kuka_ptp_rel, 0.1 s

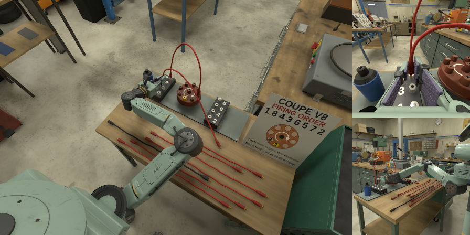R joints 26 109 -94 114 -150 87 100, 845 215 134, 97 -7 -24, -7 -100 0, 14. Torso joints 519. Base. Camera 320 -214 851, 42 27 -86, 53 -85 -1

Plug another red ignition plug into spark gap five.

PTP_REL {A1 -0.26, A2 -0.65, A3 -0.91, A4 -0.97, A5 -1.41, A6 -0.76, A7 0.32}
GRIP(0.1)
